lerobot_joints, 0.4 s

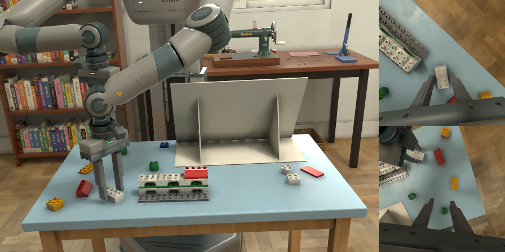R joints 57 36 -86 126 -121 93 109, 420 -129 164, 0 0 -100, -34 -94 0, 46. L joints 66 0 -106 61 75 -65 -53, 607 -55 24, 0 1 -100, 87 -50 -1, 46. Torso joints 844. Base. Camera 1476 335 557, -92 -17 -36, -17 98 -5
{"right_j1.pos": 57.0, "right_j2.pos": 35.8, "right_j3.pos": -85.7, "right_j4.pos": 126.4, "right_j5.pos": -120.7, "right_j6.pos": 93.3, "right_j7.pos": 108.8, "right_grip.pos": 36, "left_j1.pos": 65.9, "left_j2.pos": 0.2, "left_j3.pos": -106.4, "left_j4.pos": 60.6, "left_j5.pos": 75.2, "left_j6.pos": -65.0, "left_j7.pos": -52.7, "left_grip.pos": 36, "t1.pos": 844.5, "forward.pos": 0.0, "left.pos": 0.0, "turn_left.pos": 0.0}

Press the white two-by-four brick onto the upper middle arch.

{"right_j1.pos": 57.0, "right_j2.pos": 35.8, "right_j3.pos": -85.7, "right_j4.pos": 126.4, "right_j5.pos": -120.7, "right_j6.pos": 93.3, "right_j7.pos": 108.8, "right_grip.pos": 36, "left_j1.pos": 65.7, "left_j2.pos": 0.3, "left_j3.pos": -106.4, "left_j4.pos": 60.6, "left_j5.pos": 74.7, "left_j6.pos": -64.3, "left_j7.pos": -52.6, "left_grip.pos": 4, "t1.pos": 844.5, "forward.pos": 0.1, "left.pos": 0.0, "turn_left.pos": 0.0}
